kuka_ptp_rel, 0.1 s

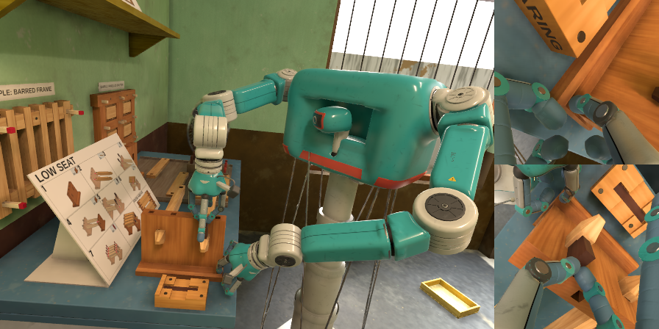R joints 74 16 -66 61 -106 90 -84, 520 -48 163, -2 -2 -100, 77 -64 -1, 0, tips 0 -5 122, 82 0 120, 0 7 123, -77 0 121. L joints 50 25 -74 70 -92 27 7, 491 -8 30, 20 -71 -68, 81 -27 52, 6, tips 0 0 123, 19 0 91, 0 -19 91, -19 0 91. Torso joints 593. Base. Camera 866 456 505, -64 -70 -31, -76 65 10

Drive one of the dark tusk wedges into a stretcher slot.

R: PTP_REL {A1 0.61, A2 0.21, A3 0.28, A4 0.45, A5 0.40, A6 0.66, A7 0.35}
R: SET_middle({middle_x 0.0, middle_y 0.8, middle_z 1.0})
L: PTP_REL {A1 -0.01, A2 0.14, A3 -0.06, A4 0.23, A5 -0.16, A6 -0.07, A7 0.20}
L: GRIP(3.1)
L: SET_thumb({thumb_x 0.0, thumb_y -1.1, thumb_z 0.1})
